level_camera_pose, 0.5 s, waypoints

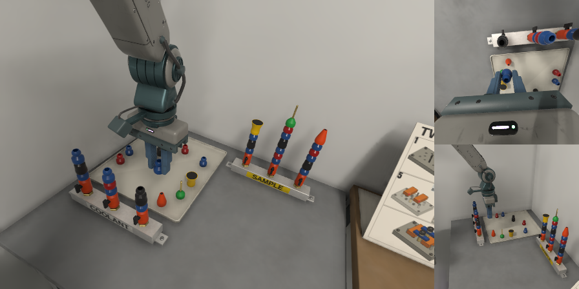R -79 358 379, 1 100 0, -91 1 42, 24. Base. Camera 1335, 8 60 80, 99 -14 0
R480589345501600500409501542024 B500500500

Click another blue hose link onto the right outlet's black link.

R474584330501600499409501542000
